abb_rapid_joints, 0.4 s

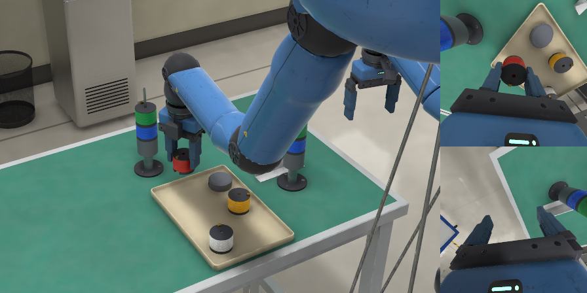R joints -10 17 96 0 -113 10, 522 -141 181, 0 0 -100, 0 100 0, 94. L joints 9 23 73 0 -96 124, 571 289 104, 1 0 -100, -73 -68 0, 48. Torso joints 785. Base. Camera -735 646 1045, 79 -27 -56, -32 -95 1
T_ROB_R: MoveAbsJ [-9.6,17.0,96.3,0.0,-113.3,9.6], vmax, fine, tool0;
T_ROB_R: g_MoveTo 94.0;
T_ROB_L: MoveAbsJ [8.7,22.8,73.5,0.3,-95.7,124.5], vmax, fine, tool0;
T_ROB_L: g_MoveTo 48.2;
Set_torso [785.0];
Set_base [0.0,0.0,0.0];

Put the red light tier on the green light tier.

T_ROB_L: MoveAbsJ [9.7,31.5,76.5,0.2,-108.0,92.0], vmax, fine, tool0;
T_ROB_L: g_MoveTo 38.3;
Set_base [0.0,-0.1,0.0];
